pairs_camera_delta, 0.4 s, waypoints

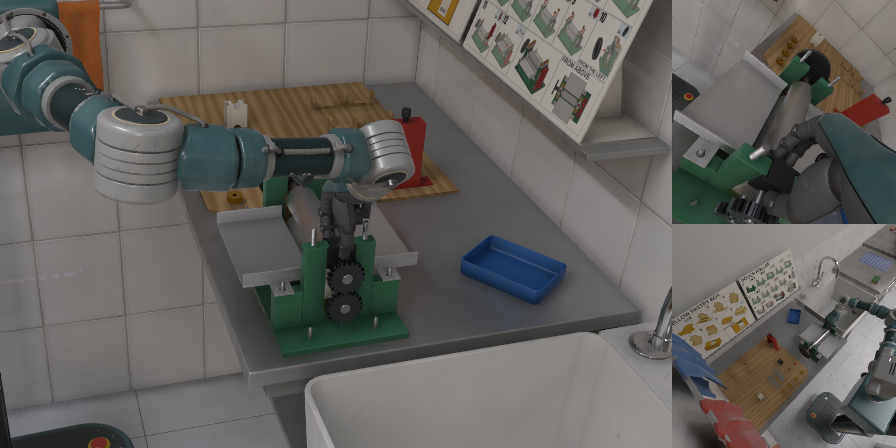R 4 27 1408, -5 86 51, -31 -50 81, 34, tips 15 22 125, 24 71 126, 6 71 125, -10 40 66, -22 40 59. Base. Camera 1739, 6 -86 -51

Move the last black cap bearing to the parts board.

position x=+0 y=+0 z=+1 rotation rx=-0.1 ry=+0.0 rz=+0.0 grip=-22 thumb thumb_x=+0 thumb_y=+6 thumb_z=+0 index index_x=+0 index_y=-6 index_z=+0 middle middle_x=+0 middle_y=-5 middle_z=+0 ring ring_x=+0 ring_y=+0 ring_z=-1 little little_x=+0 little_y=+0 little_z=-1 | base forward=+0 left=+0 turn_left=+0.0
